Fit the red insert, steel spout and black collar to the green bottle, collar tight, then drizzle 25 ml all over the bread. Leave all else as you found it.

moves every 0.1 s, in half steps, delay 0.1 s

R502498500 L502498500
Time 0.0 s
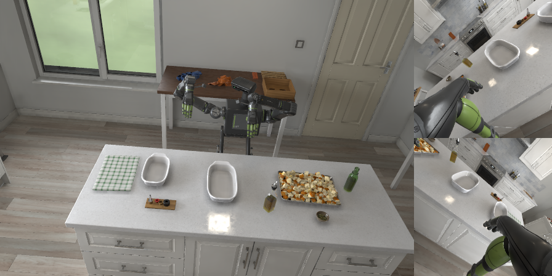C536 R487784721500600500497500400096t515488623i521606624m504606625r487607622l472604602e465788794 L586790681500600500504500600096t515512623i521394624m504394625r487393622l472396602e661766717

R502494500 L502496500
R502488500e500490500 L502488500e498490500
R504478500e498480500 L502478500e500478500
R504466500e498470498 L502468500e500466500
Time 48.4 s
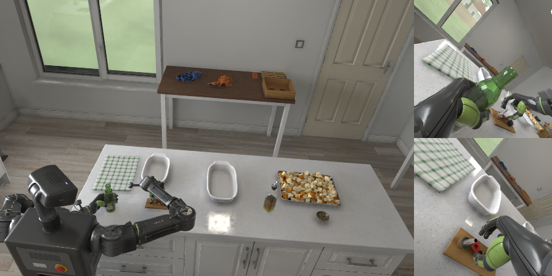C536 R447826556514599497508502600040t515519624i524574625m506574625r490540566l478539559e492774478 L395820542598508517517503401017t515467622i521430624m504440624r488435621l472418609e279804511

hold
hold
R500508496
R502518496
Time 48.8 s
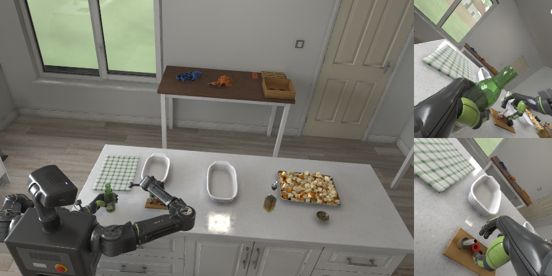C536 R447825557514599497508502600040t515519624i524574625m506574625r490540566l478539559e491774478 L395820542598508517517503401016t515467622i521430623m504440624r488435621l473419609e279803511

R504522496
R502520496
R502518496
R502512496
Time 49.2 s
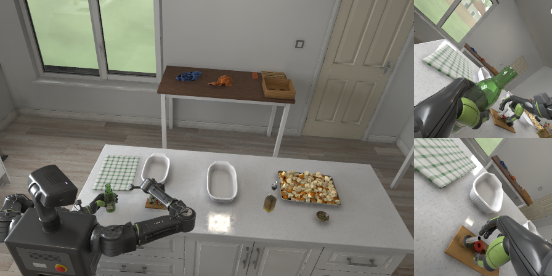C536 R448830556514599497508502600040t515519624i524574625m506574625r490540566l478539559e492776477 L395820542598508517517503401016t515467622i521430623m504440624r488435621l473419609e279803511

R500506498
hold
hold
Rt500506500i500495500m500494500
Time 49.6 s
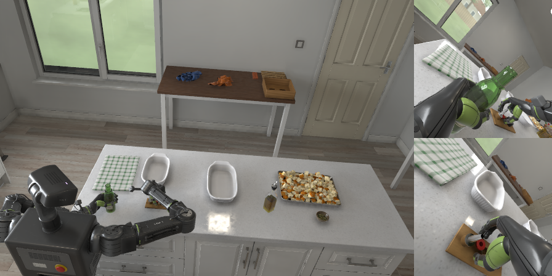C536 R449832556514599497508502600040t515519624i524574625m506574625r490540566l478539559e492777477 L395820542598508517517503401016t515467622i521430623m504440624r488435621l473419609e279803511

Rt500512500i500489500m500488500
Ri500489500m500489500
Rt500502499i500499500m500499499
Rt500501499i500502500m500500499r500500498l501500499
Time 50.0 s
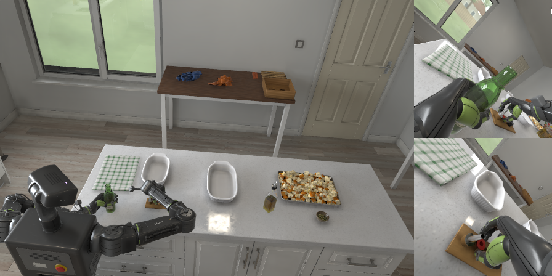C536 R449832556514599497508502600022t515528624i524565625m506565626r490540566l478539559e492777477 L395820542598508517517503401016t515467622i521430623m504440624r488435621l473419609e279803511

Rt500503499i500500499m500498499l501500498
Ri500498500r500500498
Rr500500498l500500498
hold
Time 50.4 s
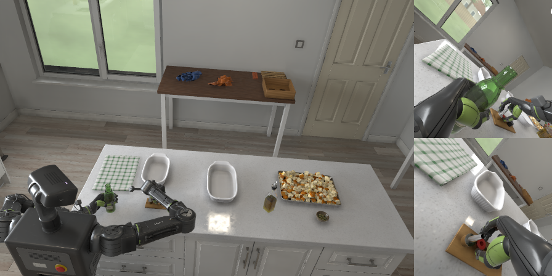C536 R448832556514599497508502600022t515529624i524565625m506565625r490540564l479539558e492777477 L395820542598508517517503401016t515467622i521430623m504440624r488435621l473419609e279803511

hold
R496478500
R492458500
R488442502e498472510
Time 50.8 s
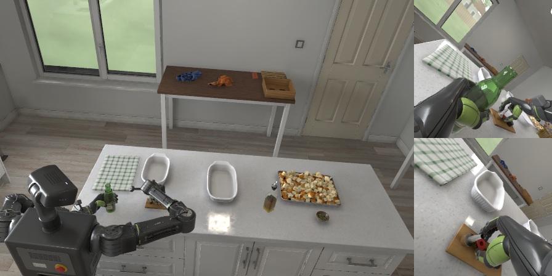C536 R448831556514599497508502600021t515529624i524565625m506565625r490540562l479539557e492776477 L395820542598508517517503401016t515467622i521430623m504440624r488435621l473419609e279803511

R484428503500498500500e496472512
R470410497500494502500e495468514
R452396490500488504500
R433396481500482506500
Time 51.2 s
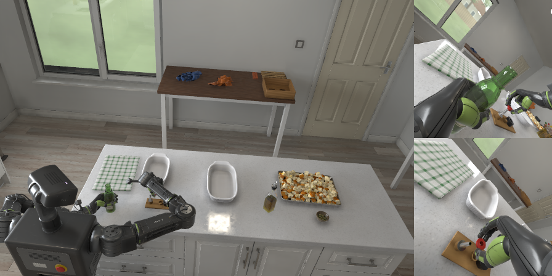C536 R445816557513599497506502600021t515529624i524565625m506565625r490540562l479539556e491770479 L395820542598508517517503401016t515467622i521430623m504440624r488435621l473419609e279803511

R419400473502476510500
R411412470502476510500
R403418468502476510500
R395436468502476510500e464468543 Lt501477492i500508500l500501500
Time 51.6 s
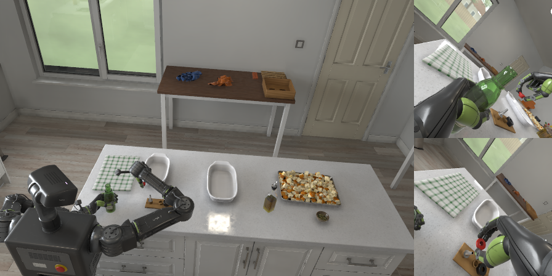C536 R428795552508600501490500600021t515529624i524565625m506565625r490540562l479539556e488764484 L395820542598508517517503401016t515467622i521430623m504440624r488435621l473419609e279804511

R387454467502478510500e458472548
R387474469500484508500e450480554
R399488472500488506500e448490552 Li500511498
R421494479502490504500e458494540
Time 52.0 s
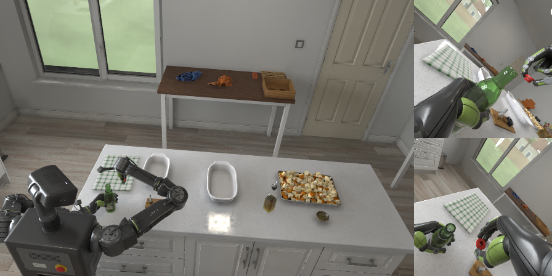C536 R405785545501600503475498597021t515529624i524565625m506565625r490540562l479539556e480758494 L395820542598508517517503401017t515467622i521429625m504440624r488435621l473419609e279804511

R449498486502494502500e471496525 L498500498
R476498491e488494510
R494498494500498502500e496500502
R500498498e498502500
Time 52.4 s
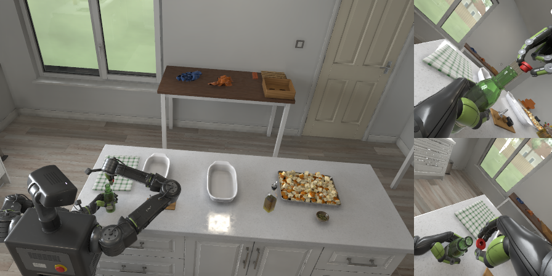C536 R393785543500600504471496596021t515529624i524565625m506565625r490540562l479539556e473756500 L395820542598508517517503401017t515467622i521430624m504440624r488435621l473419609e279804511

hold
hold
R496500496500500502500
R492502496500500504500
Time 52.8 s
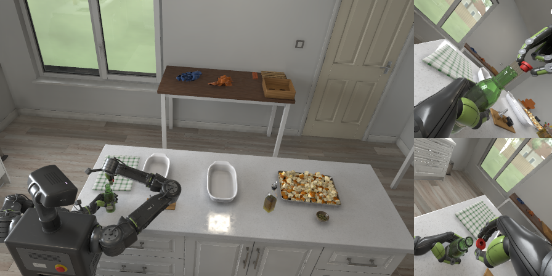C536 R393785543499600504470496595021t515529624i524565625m506565625r490540562l479539556e473757500 L395820542598508517517503401017t515467622i521430624m504440624r488435621l473419609e279804511

R490502496500500504500
R490502496498500504500
R490502496498500504500
R490502496500500506500
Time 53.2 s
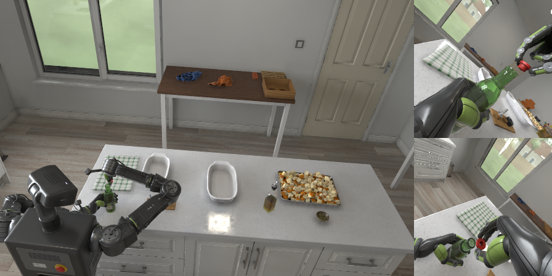C536 R391785542496600503470496595021t515529624i524565625m506565625r490540562l479539556e473758500 L395820542598508517517503401017t515467622i521430624m504440624r488435621l473419609e279804511

R490502494500500506500
R492502494
R492504496500500504500
R492506496500500504500
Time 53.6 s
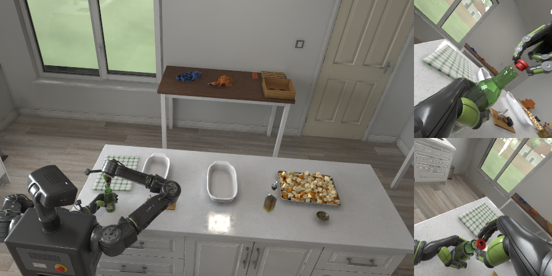C536 R389786542493600503470495595021t515529624i524565625m506565625r490540562l479539556e473759501 L395820542598508517517503401017t515467622i521430624m504440624r488435621l473419609e279804511

R494506496
R496508498500500502500
R498508498
R498508498
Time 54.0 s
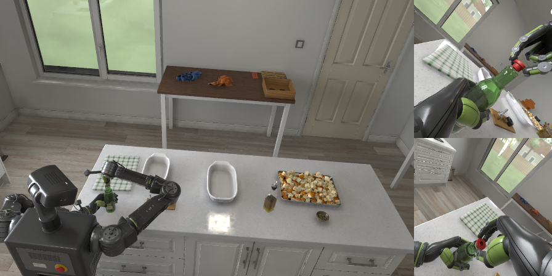C536 R388788542490599503470494595021t515529624i524565625m506565625r490540562l479539556e473760501 L395820542598508517517503401017t515467622i521430624m504440624r488435621l473419609e279804511

R498510498
R498510498
R500508498
R500508498
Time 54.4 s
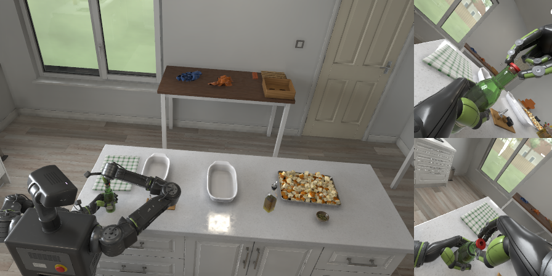C536 R387790542490599503471495595021t515529624i524565625m506565625r490540562l479539556e473762501 L395820542598508517517503401017t515467622i521430624m504440624r488435621l473419609e279804511

hold
hold
hold
Rt500501500m500499500
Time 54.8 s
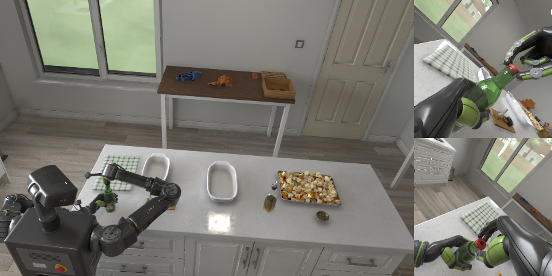C536 R387791542490599503471494595021t515529624i524565625m506565625r490540562l479539556e473762501 L395820542598508517517503401017t515467622i521430624m504440624r488435621l473419609e279804511

R500500498t499500500m500499500
R500498498t500498500i500502500m500502500
R500494498t500496500i500505500m500505500
R500476500t500494500i500507500m500507500r500500501l500500501
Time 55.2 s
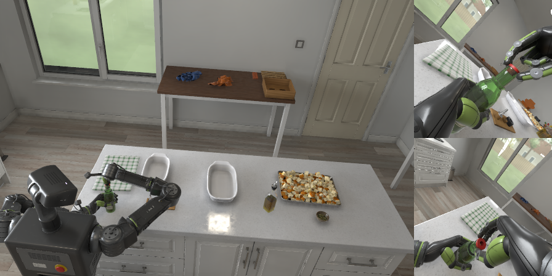C536 R388791542490599503471494595023t515528624i524565625m506565625r490540562l479539556e473762501 L395820542598508517517503401017t515467622i521430624m504440624r488435621l473419609e279804511

R506460500r500500502l500500502
R530462505
R559476514r500500502l500500502
R585492521r500500502
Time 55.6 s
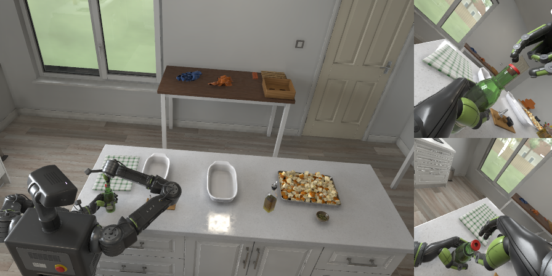C536 R390785542490599503470494595035t515522624i524572625m506572625r490540564l478539558e474760499 L395820542598508517517503401017t515467622i521430624m504440624r488435621l473419609e279804511

R601504522e559512436
R603520522502500498500t500503500i500499500m500499500r500500499l501500499
R601530522504500496500i500497500m500497500r499500500l501500500
R595542522506500494500t500502500i500499500m500499500r500500499
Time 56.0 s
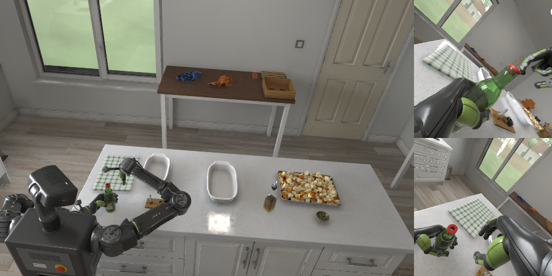C536 R410786547490599503470494595035t515522624i524572625m506572625r490540566l479539559e486763487 L395820542598508517517503401017t515467622i521430624m504440624r488435621l473419609e279804511

R589552520508500494500i500498500m500498500r500500501l500500501
R583560519508500494500t500501500i500499500r500500499l500500499
R577564515508502494500t500499500i500501500m501500500r500500501l500500501
R554566510506502496500t500502500i500499500m500499500r500500499l500500499
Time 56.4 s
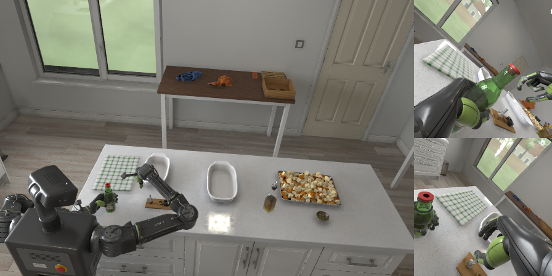C536 R430798552494600508470491595030t515524624i524569625m506570625r490540565l479539559e494769473 L395820542598508517517503401017t515467622i521430624m504440624r488435621l473419609e279804511

R530566505504500498500t500500501i500499500m500499500r500500501l500500501
R510556502i500499500m500499500
R502540500t500499500
R498522498m500501500
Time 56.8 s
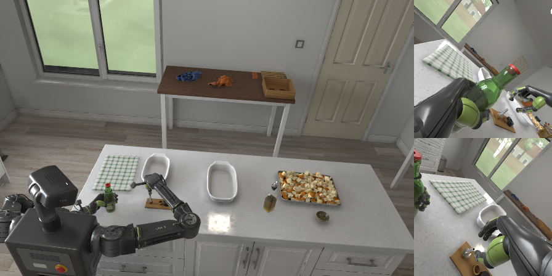C536 R439811554496599511470489595029t515525625i524569625m506569625r490540566l478539560e496773467 L395820542598508517517503401017t515467622i521430624m504440624r488435621l473419609e279804511

hold
hold
hold
R500510498e500496500
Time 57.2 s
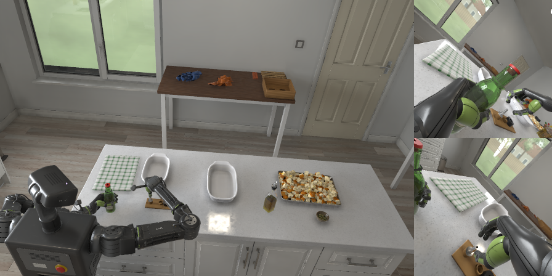C536 R439815554496599511470488595030t515524624i524569625m506570625r490540566l478539560e497774467 L395820542598508517517503401017t515467622i521430624m504440624r488435621l473419609e279804511

R500526500
R500532500
R500532498
R500526498
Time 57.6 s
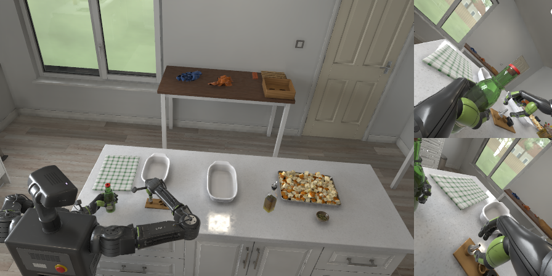C536 R439819554496599511470489595030t515524624i524569625m506570625r490540566l478539560e497775466 L395820542598508517517503401017t515467622i521430624m504440624r488435621l473419609e279804511

R498520498
R498510498
R498502498
hold
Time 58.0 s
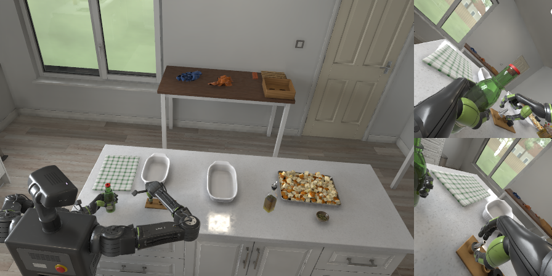C536 R440824554496599511470488595030t515524624i524569625m506570625r490540566l478539560e496776466 L395820542598508517517503401017t515467622i521430624m504440624r488435621l473419609e279804511

Rt500505500i500496500m500495500
hold
Ri500495500m500495500
Rt500504500i500495500m500495500
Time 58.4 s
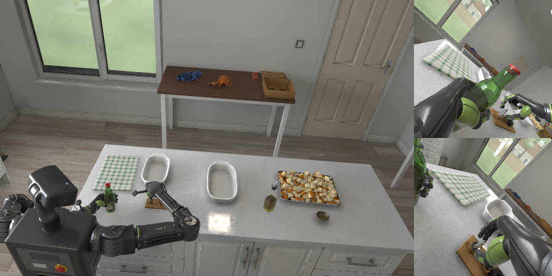C536 R440824554496599511470488595023t515528624i524566625m506566625r490540566l478539560e497776466 L395820542598508517517503401017t515467622i521430624m504440624r488435621l473419609e279804511

Rt500504500i500495500m500495500
Rt500504500i500495500m500495500
Rt500504500i500495500m500495500
Rt500504500i500495500m500495500
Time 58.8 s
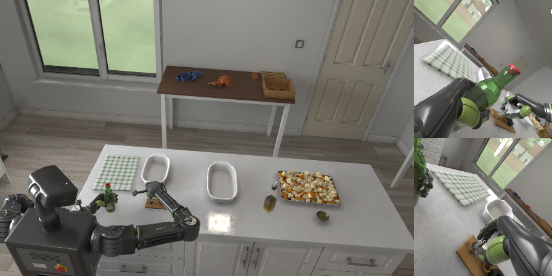C536 R440824554496599511470488595013t515532624i524560625m506560625r490540566l478539560e496776466 L395820542598508517517503401017t515467622i521430624m504440624r488435621l473419609e279804511

Rt500504500i500495500m500495500
Rt500504500i500495500m500495500
Rt499500500i500496500m500499500
Rt500507498i499497499m500497498r500500499l500500499
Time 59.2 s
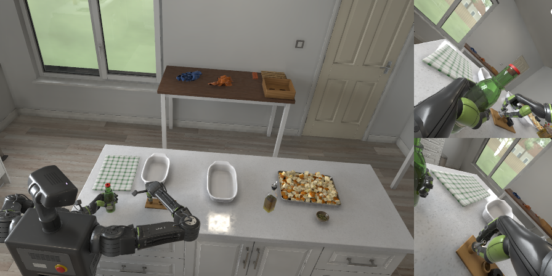C536 R440824554496599511470488595005t515535625i524555626m506555626r490540566l478539560e496776466 L395820542598508517517503401017t515467622i521430624m504440624r488435621l473419609e279804511

Rt501514495i498495497m499494496r500500497l501500497
Rt502518493i498494496m499492495
Rr500500497l501501497
Ri498491497m500492497r500500497l501500497
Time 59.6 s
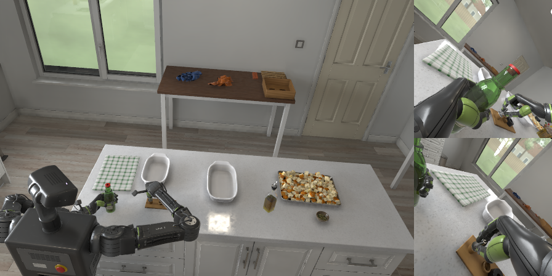C536 R440824554496599511470488595001t515538624i524554625m506554625r490540564l479539557e496776466 L395820542598508517517503401017t515467622i521430624m504440624r488435621l473419609e279804511

Rt501514495r500500497l500500498
Rr500500497l500500498
hold
Rr500501497l500501498
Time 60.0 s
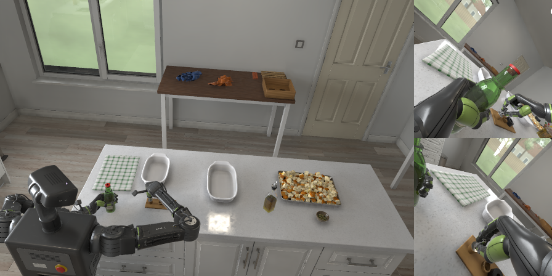C536 R440824554496599511470488595000t516538624i524554626m506553625r490540560l479540555e497776466 L395820542598508517517503401017t515467622i521430624m504440624r488435621l473419609e279804511

hold
hold
R498500498r500501499l500501498
hold
hold
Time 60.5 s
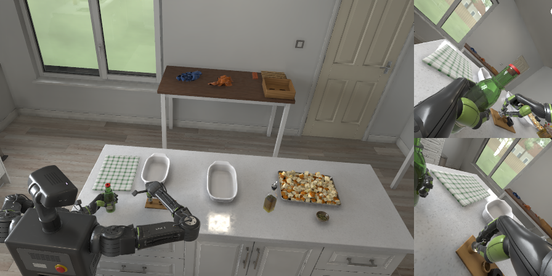C536 R440824554496599511470488595000t516538624i524554626m506553625r490541557l478541552e497776466 L395820542598508517517503401017t515467622i521430624m504440624r488435621l473419609e279804511

R498482498r499501499
R498462498
R498444498 Lt500477492i499509498m501506498r500505498
R494434498
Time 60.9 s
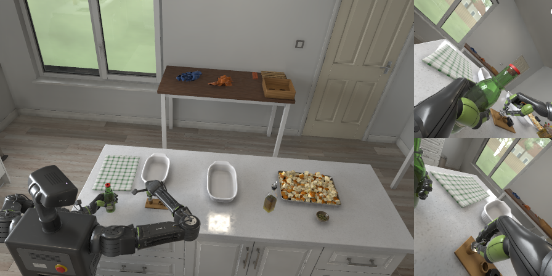C536 R440821554496599511470489595000t516538624i524554626m506553625r490542556l478542551e497775466 L395820542598508517517503401017t515467622i521430624m504440624r488435621l473419609e279804511

R484416497
R468402493
R447396488e486464541
R429400483
